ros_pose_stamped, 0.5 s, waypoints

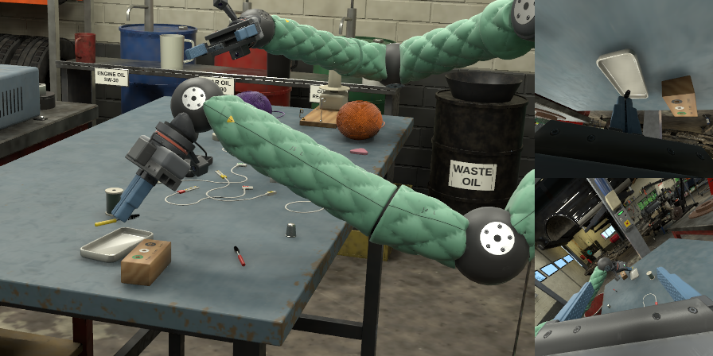R 751 -432 269, 68 73 -7, 66 -65 -39, 110. L 1028 -30 61, 62 9 -78, -20 98 -5, 1. Camera 1297 1275 494, -35 -90 -27, -93 36 3
right_pose: {position: {x: 0.7509, y: -0.4321, z: 0.2691}, orientation: {x: -0.715, y: -0.153, z: -0.559, w: 0.391}}
right_gripper: {position: 0.1100}
left_pose: {position: {x: 1.0278, y: -0.0304, z: 0.0613}, orientation: {x: -0.105, y: 0.938, z: 0.010, w: 0.330}}
left_gripper: {position: 0.0008}

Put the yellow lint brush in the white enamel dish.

right_pose: {position: {x: 0.7509, y: -0.4324, z: 0.2690}, orientation: {x: -0.716, y: -0.153, z: -0.559, w: 0.390}}
left_pose: {position: {x: 1.0296, y: -0.0354, z: 0.0389}, orientation: {x: -0.128, y: 0.936, z: 0.044, w: 0.325}}
left_gripper: {position: 0.0001}
